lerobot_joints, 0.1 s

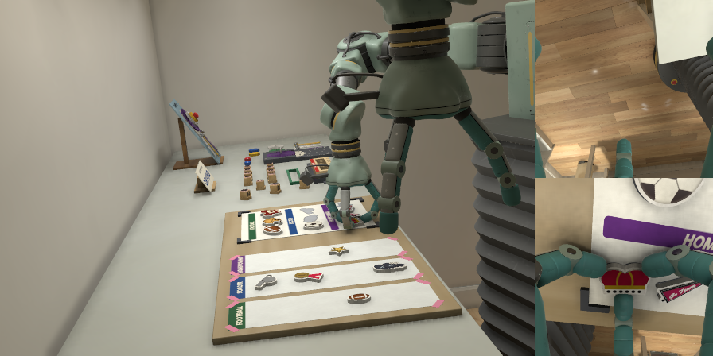R joints 97 72 -120 130 -129 84 -17, 336 -346 832, 0 0 -100, -61 -79 0, 34, tips 0 -25 132, 22 13 132, -22 12 132. L joints 111 44 -100 89 -114 116 -84, 530 274 1057, 0 0 -100, 0 -100 0, 142, tips 0 82 147, 71 -41 147, -71 -41 147. Torso joints 343. Base. Camera 893 867 1251, -29 -93 -22, -94 32 -11
{"right_j1.pos": 96.7, "right_j2.pos": 72.3, "right_j3.pos": -119.9, "right_j4.pos": 130.5, "right_j5.pos": -128.5, "right_j6.pos": 83.9, "right_j7.pos": -16.6, "right_grip.pos": 24, "right_thumb_x.pos": 0.0, "right_thumb_y.pos": -24.8, "right_thumb_z.pos": 131.8, "right_index_x.pos": 22.2, "right_index_y.pos": 12.6, "right_index_z.pos": 131.8, "right_middle_x.pos": -21.6, "right_middle_y.pos": 12.1, "right_middle_z.pos": 131.7, "left_j1.pos": 110.9, "left_j2.pos": 43.6, "left_j3.pos": -100.1, "left_j4.pos": 88.7, "left_j5.pos": -114.0, "left_j6.pos": 116.4, "left_j7.pos": -84.5, "left_grip.pos": 100, "left_thumb_x.pos": 0.0, "left_thumb_y.pos": 82.0, "left_thumb_z.pos": 146.6, "left_index_x.pos": 71.1, "left_index_y.pos": -41.1, "left_index_z.pos": 146.5, "left_middle_x.pos": -71.1, "left_middle_y.pos": -41.1, "left_middle_z.pos": 146.5, "t1.pos": 343.2, "forward.pos": 0.0, "left.pos": 0.0, "turn_left.pos": 0.0}

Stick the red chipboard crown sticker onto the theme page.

{"right_j1.pos": 96.7, "right_j2.pos": 72.3, "right_j3.pos": -119.9, "right_j4.pos": 130.5, "right_j5.pos": -128.5, "right_j6.pos": 83.9, "right_j7.pos": -16.6, "right_grip.pos": 26, "right_thumb_x.pos": 0.0, "right_thumb_y.pos": -27.3, "right_thumb_z.pos": 131.8, "right_index_x.pos": 24.2, "right_index_y.pos": 14.1, "right_index_z.pos": 131.8, "right_middle_x.pos": -23.0, "right_middle_y.pos": 13.1, "right_middle_z.pos": 131.8, "left_j1.pos": 110.9, "left_j2.pos": 43.6, "left_j3.pos": -100.1, "left_j4.pos": 88.7, "left_j5.pos": -114.0, "left_j6.pos": 116.4, "left_j7.pos": -84.5, "left_grip.pos": 100, "left_thumb_x.pos": 0.0, "left_thumb_y.pos": 82.0, "left_thumb_z.pos": 146.6, "left_index_x.pos": 71.1, "left_index_y.pos": -41.1, "left_index_z.pos": 146.5, "left_middle_x.pos": -71.1, "left_middle_y.pos": -41.1, "left_middle_z.pos": 146.5, "t1.pos": 343.2, "forward.pos": 0.0, "left.pos": 0.0, "turn_left.pos": 0.0}
